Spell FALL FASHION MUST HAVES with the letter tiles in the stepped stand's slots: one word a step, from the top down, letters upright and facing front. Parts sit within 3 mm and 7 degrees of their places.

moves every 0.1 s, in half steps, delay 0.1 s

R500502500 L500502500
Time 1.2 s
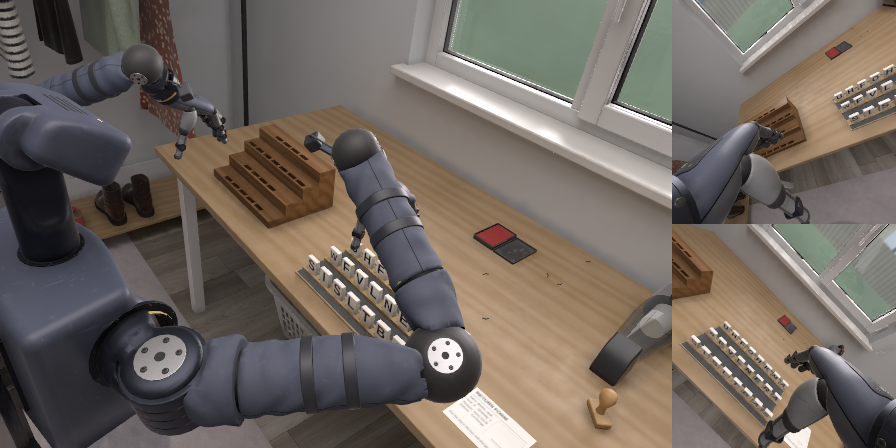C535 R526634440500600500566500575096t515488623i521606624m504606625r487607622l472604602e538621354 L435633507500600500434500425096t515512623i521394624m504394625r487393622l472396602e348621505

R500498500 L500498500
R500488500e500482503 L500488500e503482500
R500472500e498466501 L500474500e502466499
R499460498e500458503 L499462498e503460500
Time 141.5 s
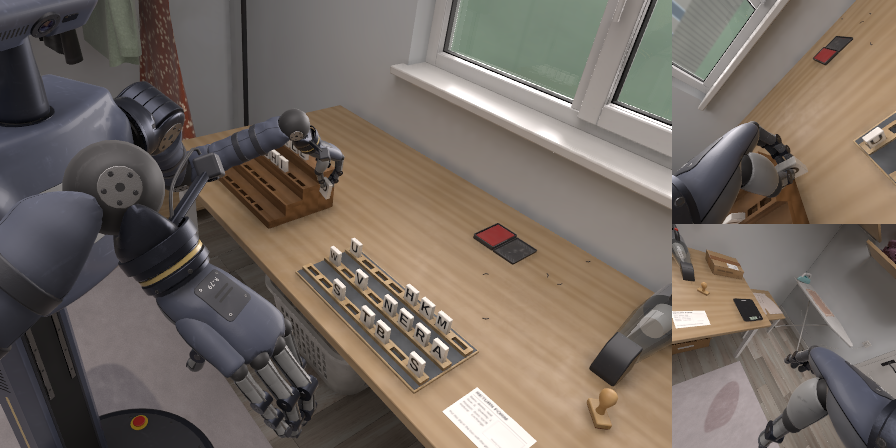C535 R484602329500600500593500463096t515488623i521606624m504606625r487607622l472604602e408589288 L503675551496599512419504441007t514464624i524443625m506442625r490458556l478458551e412662526

L437498584505500506500
L437500584504500505500
L439504580504500505500
L448508570
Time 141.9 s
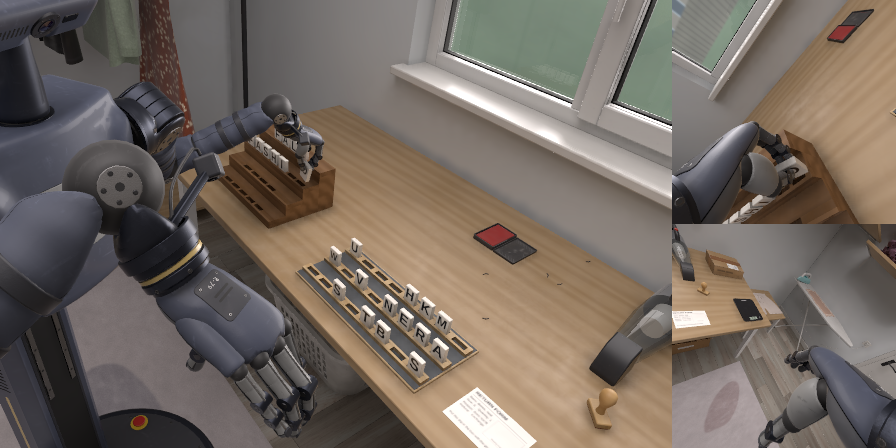C535 R484602329500600500593500463096t515488623i521606624m504606625r487607622l472604602e408589288 L489674569492599515419503441007t514464624i524443625m506442625r490458556l478458551e403659527

L458512554
L472518535
L485522520
L495520507
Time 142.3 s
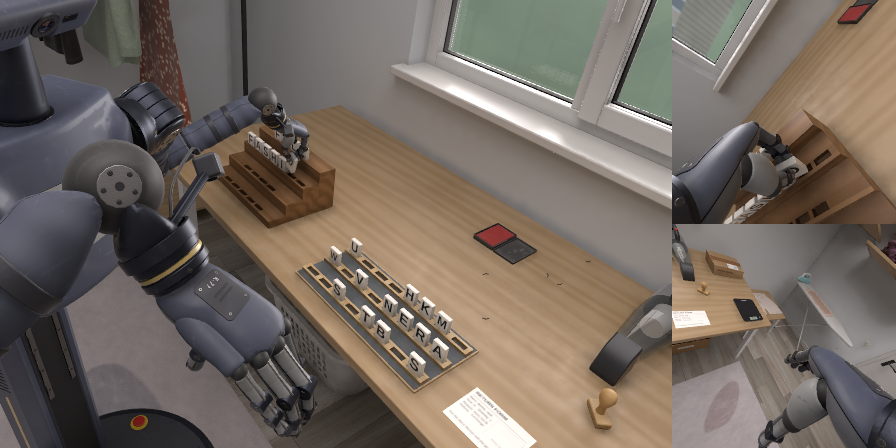C535 R484602329500600500593500463096t515488623i521606624m504606625r487607622l472604602e408589288 L480676581491598516419502441007t514464624i524443625m506442625r490458556l478458551e398658527

L498516501501498502500t503486496i499507498r500499500
hold
hold
hold
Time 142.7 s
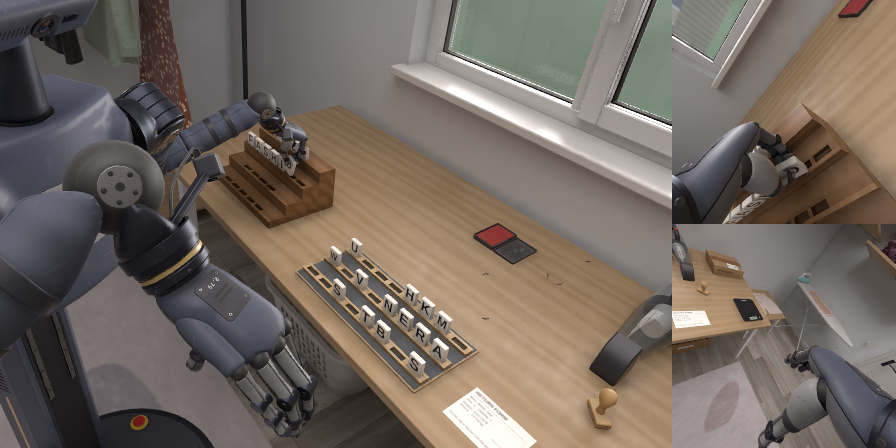C535 R484602329500600500593500463096t515488623i521606624m504606625r487607622l472604602e408589288 L480679582490598517420502441007t515464624i524442626m506442625r490457556l478458551e397659526

hold
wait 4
L503504503495500494500
L504506505491498489500
L502508506490496488500
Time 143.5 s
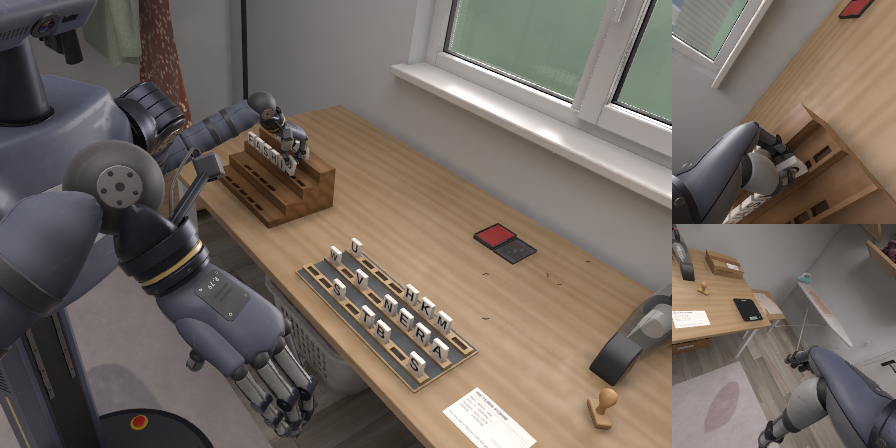C535 R484602329500600500593500463096t515488623i521606624m504606625r487607622l472604602e408589288 L480679582492598515420503441007t515464624i524442626m506441625r490457556l478458551e397659525

L502508506492496491500
L503506503495498494500
L503506500
L501510502
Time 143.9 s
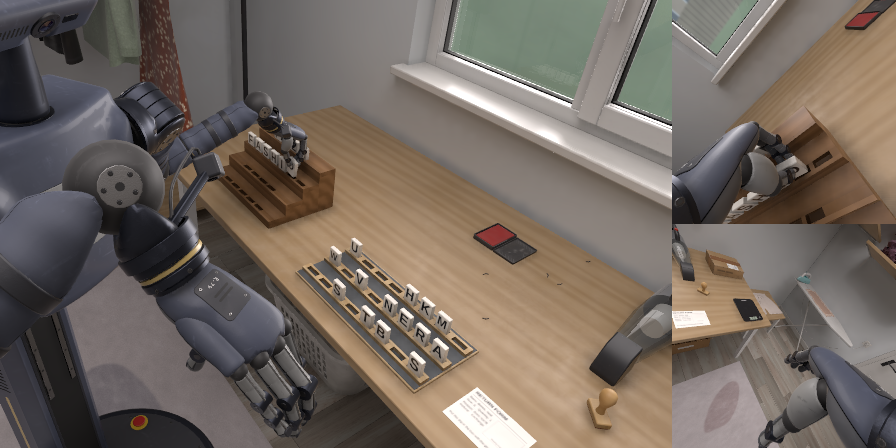C535 R484602329500600500593500463096t515488623i521606624m504606625r487607622l472604602e408589288 L481680583499600509421505438007t515464624i524442626m506441625r490457556l478458551e398660524

L501512502
L502510499
L502508499
L498508501496500498500
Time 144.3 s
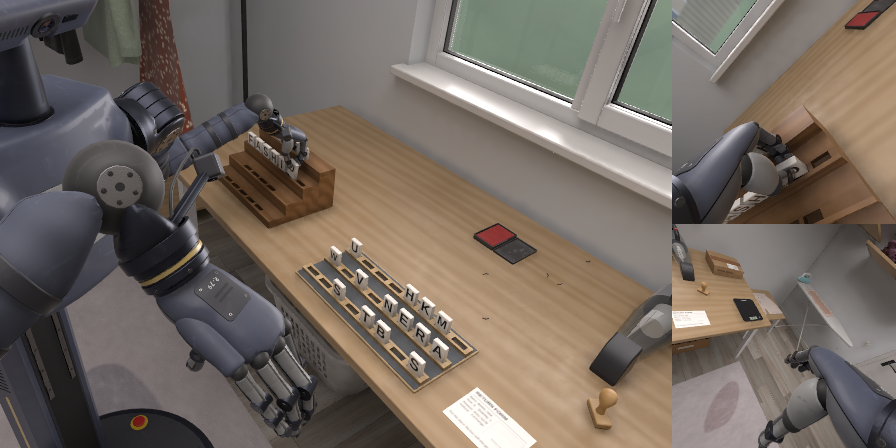C535 R484602329500600500593500463096t515488623i521606624m504606625r487607622l472604602e408589288 L481682583499600509421505438007t515464624i524442626m506441625r490457556l478458551e398661524

L495512504493500495500
L493514508487500490500
L493514511482500487500
L493514508482500487500
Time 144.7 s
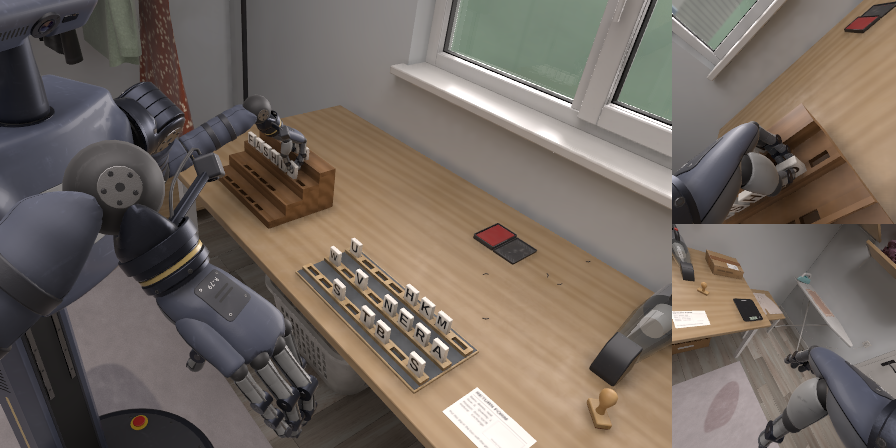C535 R484602329500600500593500463096t515488623i521606624m504606625r487607622l472604602e408589288 L481684584503600504422504438007t515464624i524442626m506441625r490457556l478458551e398662523

L495514507487500490500
hold
L498506501
L498506501500500500500
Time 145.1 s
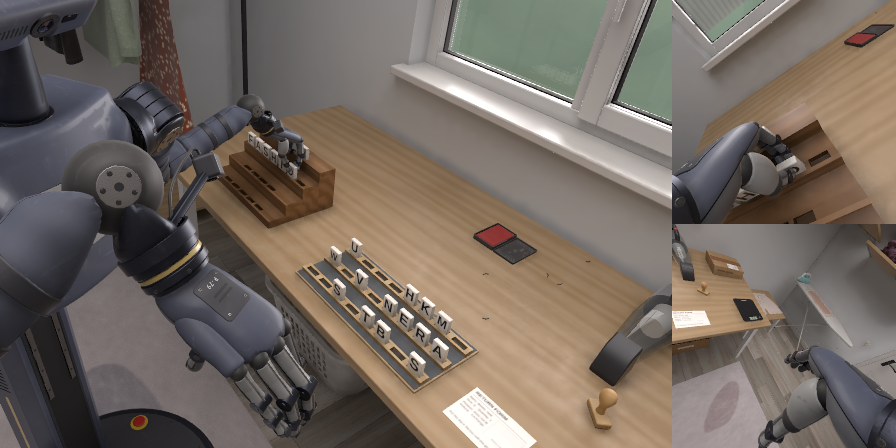C535 R484602329500600500593500463096t515488623i521606624m504606625r487607622l472604602e408589288 L480686585510599494422504438007t515464624i524442626m507442625r490457556l478458551e399662523

hold
Lt501490497i499506498m499505498
L500506500t500497499i500502499m500502499
Lt500501500i500499500m500499500
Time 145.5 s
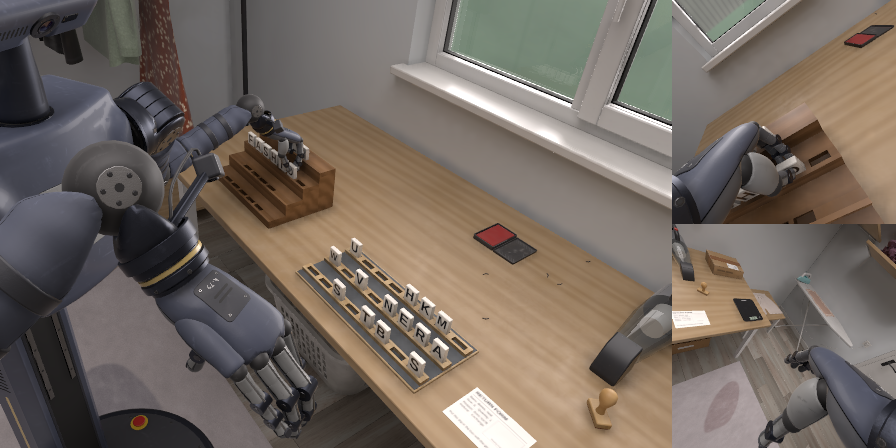C535 R484602329500600500593500463096t515488623i521606624m504606625r487607622l472604602e408589288 L480686585510599494422504438007t515464624i524442626m506442625r490457556l478458551e399662523

Lt500502500i500498500m500498500
Lt500503500i500496500m500496500
Lt500504500i500496500m500496500
Lt500504500i500496500r500502504l501501504
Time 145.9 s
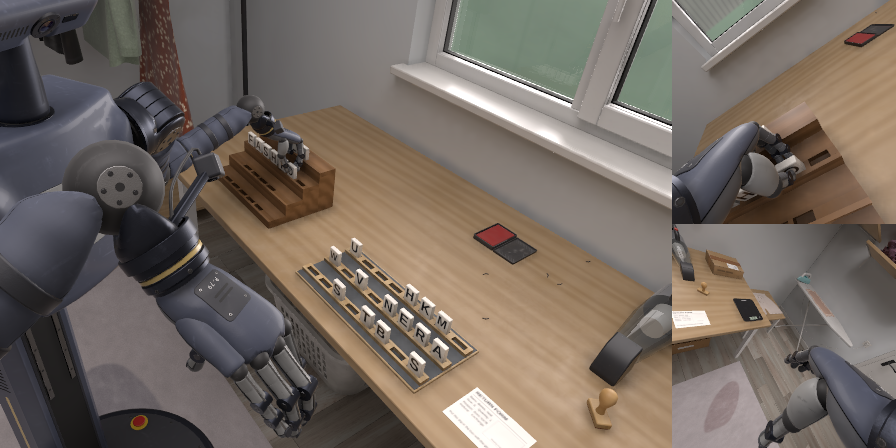C535 R484602329500600500593500463096t515488623i521606624m504606625r487607622l472604602e408589288 L480686585510599494422504438012t515467625i524440626m506439625r490457556l478458551e399662522

Lt500502500r500501503l500501503
Lr500502507l501502506
Li499500500l500501503
L500500500t500502500i499498500m500498500r500500504l500500503
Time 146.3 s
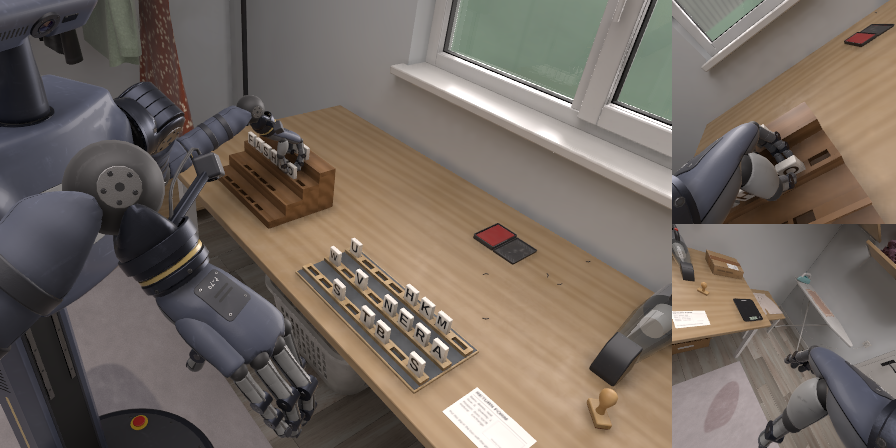C535 R484602329500600500593500463096t515488623i521606624m504606625r487607622l472604602e408589288 L480686585510599494422504438019t515470625i524436626m506436625r490459560l478460555e399662522

L500486500r500500502l500500502
L500470500r500500502l501501502
L502452496l501500501
L507442487l500500501e498476522
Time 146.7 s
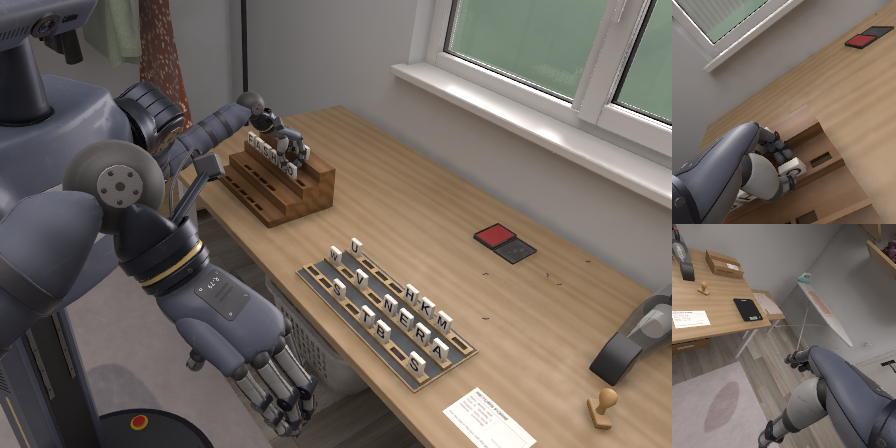C535 R484602329500600500593500463096t515488623i521606624m504606625r487607622l472604602e408589288 L480683585510599494422504438022t515472625i523434626m506435625r490459565l478461558e399661523

L519450467r500500501l500500501
L531468442t500501500i500499500m500499500
L544486421501502502500
L551498410
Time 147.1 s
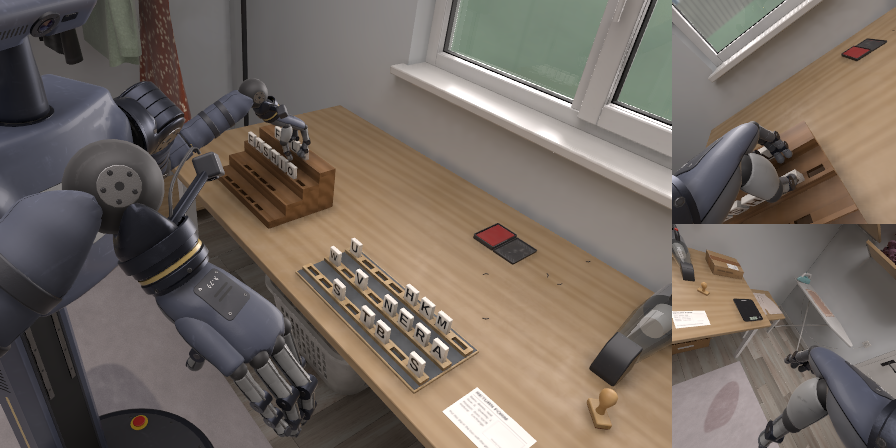C535 R484602329500600500593500463096t515488623i521606624m504606625r487607622l472604602e408589288 L484672578510599494422504438023t515472625i523434626m506434625r490460566l479461559e399659526

L551504408503500500500
L551506408503500500500
L551510408
L554512408503502500500
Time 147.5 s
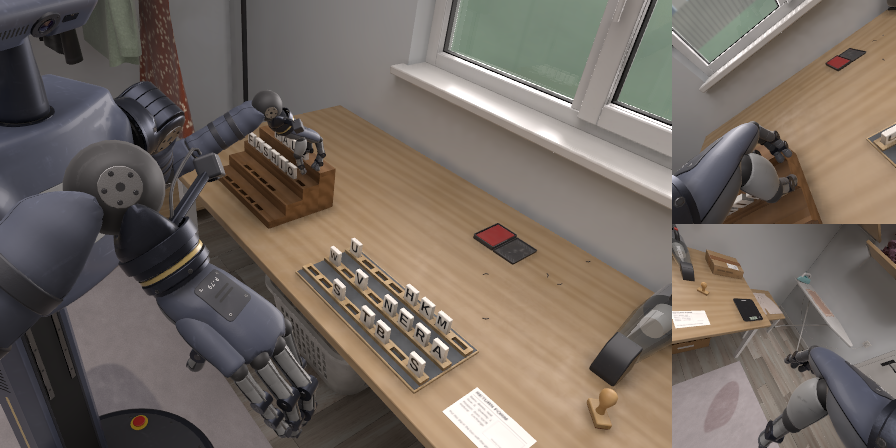C535 R484602329500600500593500463096t515488623i521606624m504606625r487607622l472604602e408589288 L494672558509600496421505438025t515473625i523433626m506434625r490459566l479461560e403663523

L553516406
L553518406503502500500
L553520409504502502500
L554522411
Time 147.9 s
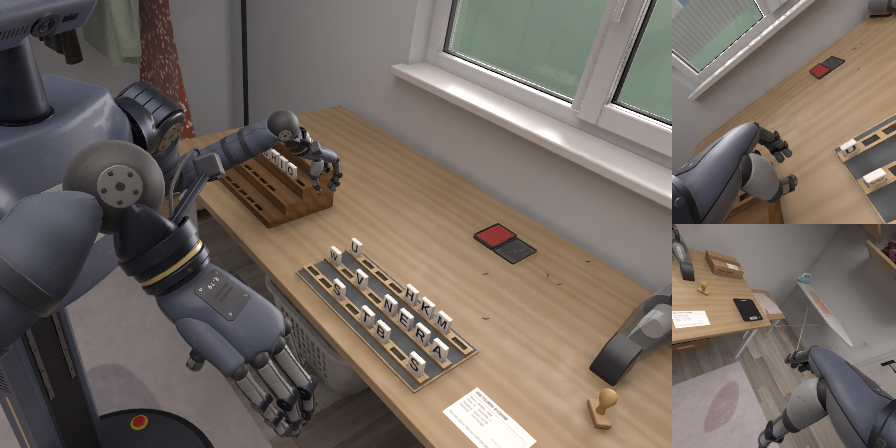C535 R484602329500600500593500463096t515488623i521606624m504606625r487607622l472604602e408589288 L506675538509600498421506439025t515473625i523433626m506434625r490459566l479461560e410666521

L553524409503500500500
L553524409503500500500e562508491
L553524409503502500500
L553524409503502500500
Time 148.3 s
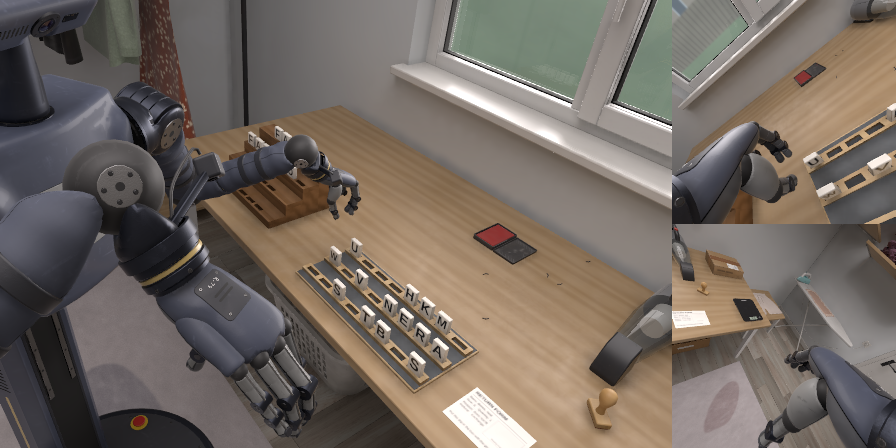C535 R484602329500600500593500463096t515488623i521606624m504606625r487607622l472604602e408589288 L517680518508600501421507440025t515473625i523433626m506434625r490459566l479461560e422669519

L553524409503500500500
L553524409501500502500
L553524409501502502500
L553524409
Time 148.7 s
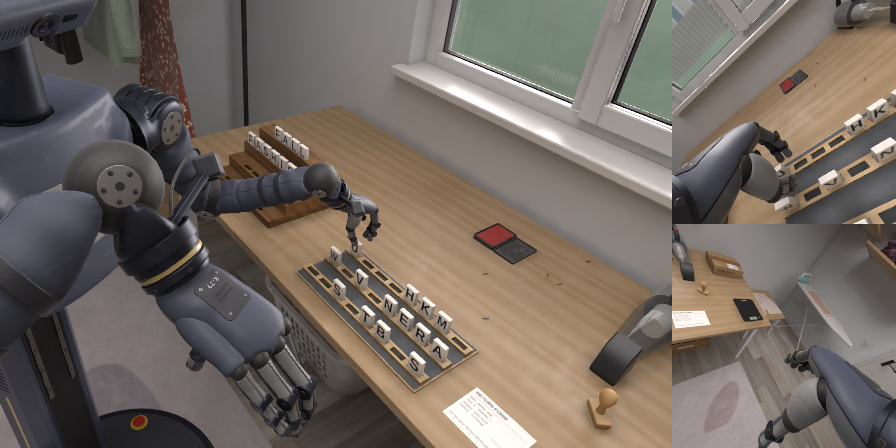C535 R484602329500600500593500463096t515488623i521606624m504606625r487607622l472604602e408589288 L528684498507600504420508440025t515473625i523433626m506433625r490459566l479461560e437672511

L551524410502500499500
L551524413502500499500
L544526427
L532528444
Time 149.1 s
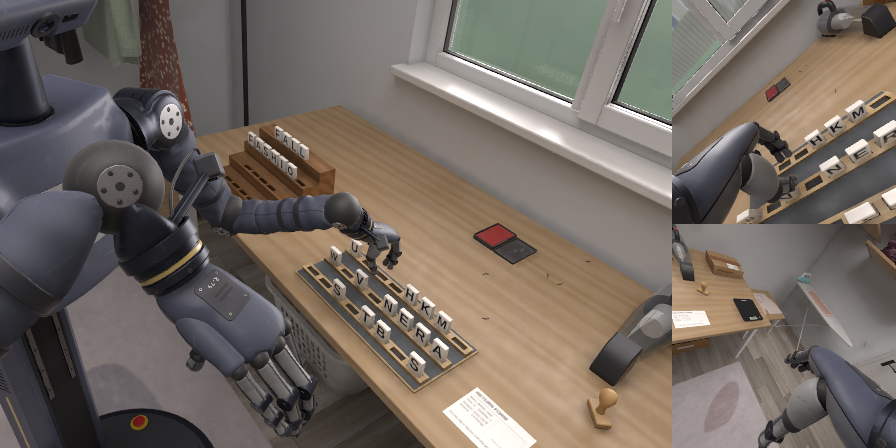C535 R484602329500600500593500463096t515488623i521606624m504606625r487607622l472604602e408589288 L540689479507600505420508440025t515473625i523433626m506433625r490459566l479461560e450674498

L518528465
L509528483
L503522495
L502516499e502498506
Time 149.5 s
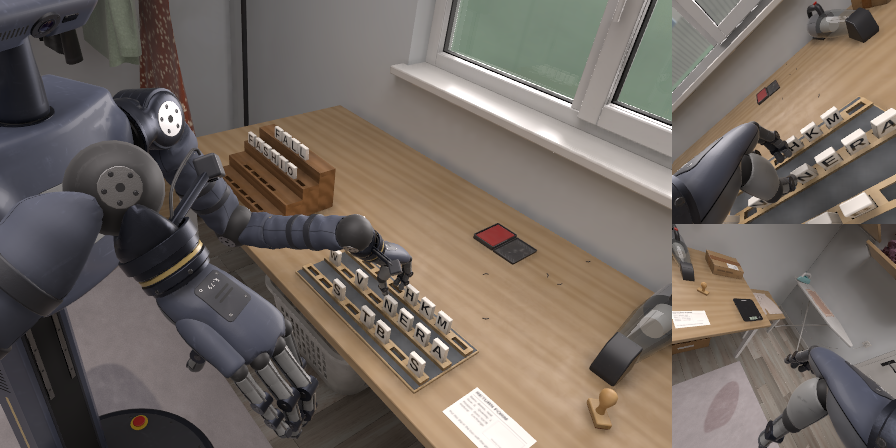C535 R484602329500600500593500463096t515488623i521606624m504606625r487607622l472604602e408589288 L545695470507600505420509441025t515473625i523433626m506433625r490459566l479461560e454675491

hold
hold
hold
L500518500
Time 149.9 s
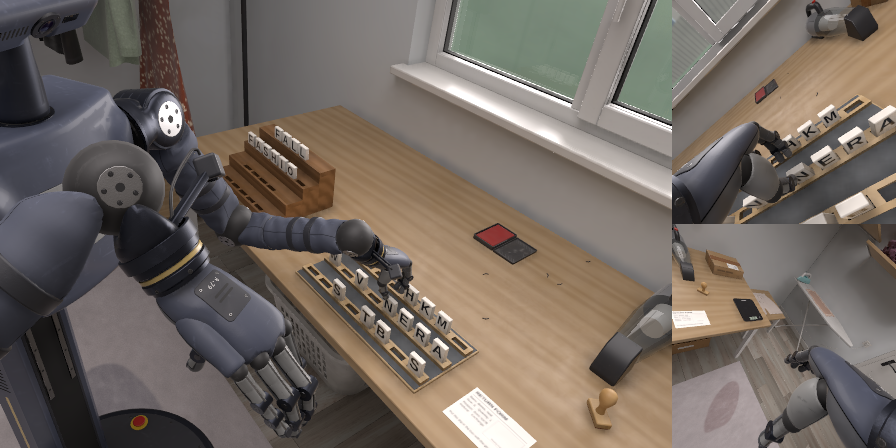C535 R484602329500600500593500463096t515488623i521606624m504606625r487607622l472604602e408589288 L545697470507600505420509441025t515473625i523433626m506433625r490459566l479461560e454675492

L500534500
L498544501
L500544500t500497500i500503500m500503500
L500536500t501495499i500503499m500502499r500500499
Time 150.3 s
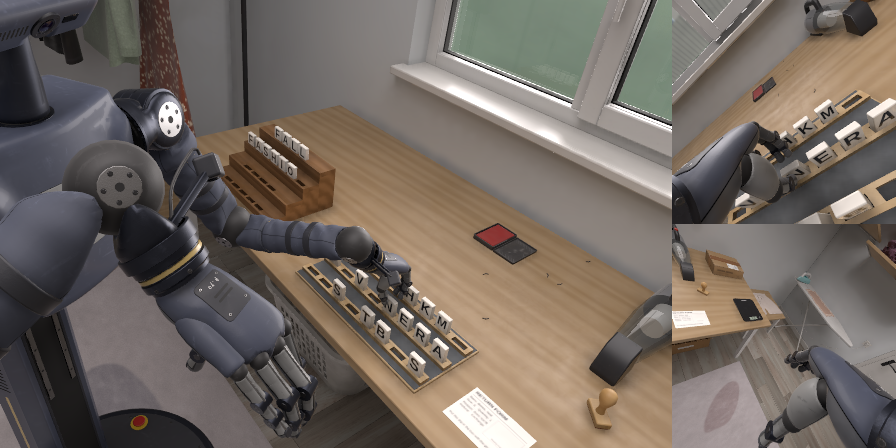C535 R484602329500600500593500463096t515488623i521606624m504606625r487607622l472604602e408589288 L545702470507600505420509441025t515473625i523433626m506433625r490459566l479461560e452676491

L500522500t500498500i500502500m500502500r500501500
L500512500500500500500
hold
hold
